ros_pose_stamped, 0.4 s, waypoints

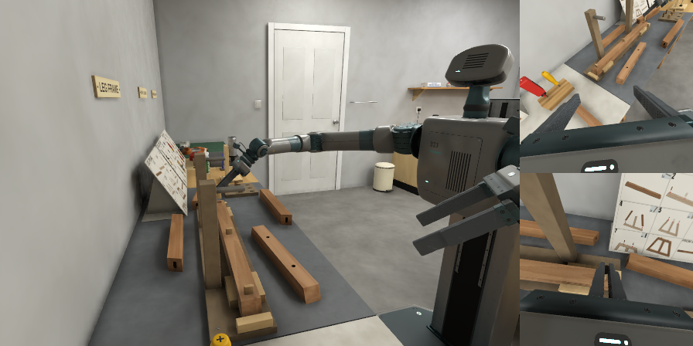R 813 -501 124, 73 -1 -68, -1 -100 0, 9. L 535 326 281, 56 -52 -64, -71 -70 -6, 128. Base. Camera 935 692 514, -25 -93 -26, -97 26 -1
right_pose: {position: {x: 0.8134, y: -0.5009, z: 0.1238}, orientation: {x: 0.916, y: -0.004, z: 0.400, w: 0.003}}
right_gripper: {position: 0.0087}
left_pose: {position: {x: 0.5351, y: 0.3258, z: 0.2814}, orientation: {x: 0.831, y: -0.362, z: 0.399, w: 0.141}}
left_gripper: {position: 0.1280}
base: {forward: 0.0000, left: 0.0000, turn_left: 0.000}

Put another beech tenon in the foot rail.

right_pose: {position: {x: 0.8130, y: -0.4928, z: 0.1132}, orientation: {x: 0.917, y: -0.004, z: 0.400, w: 0.002}}
right_gripper: {position: 0.0000}
left_pose: {position: {x: 0.5351, y: 0.3254, z: 0.2815}, orientation: {x: 0.831, y: -0.362, z: 0.399, w: 0.140}}
base: {forward: 0.0001, left: 0.0000, turn_left: 0.000}
